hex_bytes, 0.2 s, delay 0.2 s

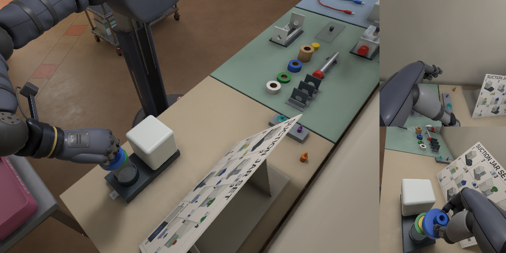R -239 480 304, -3 98 22, 98 -1 17, 10, tips 16 28 124, 15 62 125, 6 45 62, -10 43 56, -22 42 51. L 298 307 691, -48 59 -65, -82 -4 56, 96, tips 15 12 123, 21 -106 124, 4 -106 125, -13 -107 122, -28 -104 102. Camera 683, -7 79 61, 100 9 0

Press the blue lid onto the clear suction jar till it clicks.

82D7FF80E7D87F6883FFF800800800800800800800800800800800800800800800800800800800800800000800800800800800800800800800800800800800800800
